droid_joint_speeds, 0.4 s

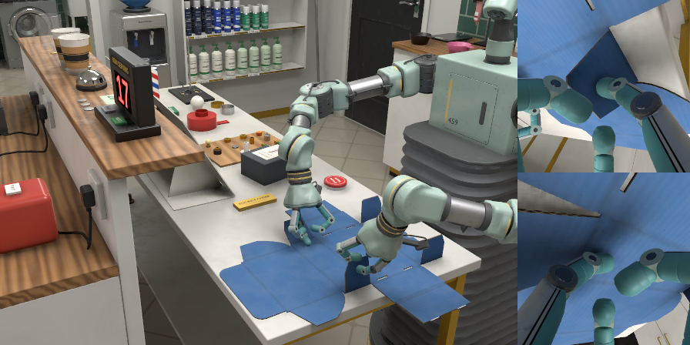R joints 82 17 -93 70 -106 77 117, 598 -10 794, 4 34 -94, -4 94 34, 11, tips 0 2 145, 16 9 108, -16 10 108. L joints 67 37 -57 78 -125 103 92, 590 193 838, 5 -44 -90, 0 90 -44, 10, tips 0 1 148, 17 -9 108, -17 -10 108. Torso joints 284. Base. Camera 1259 971 1531, -43 -80 -42, -88 47 0

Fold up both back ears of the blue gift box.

[0.00, 0.00, 0.00, 0.00, 0.00, 0.00, 0.00, 0.93, 0.000, -0.003, 0.002, 0.000, 0.000, 0.000, 0.000, 0.000, 0.000, 0.05, -0.22, -0.14, 0.04, -0.21, 0.01, 0.28, 0.93, 0.000, -0.002, -0.001, 0.000, 0.000, 0.000, 0.000, 0.000, 0.000, 0.000, 0.000, 0.000, 0.000]
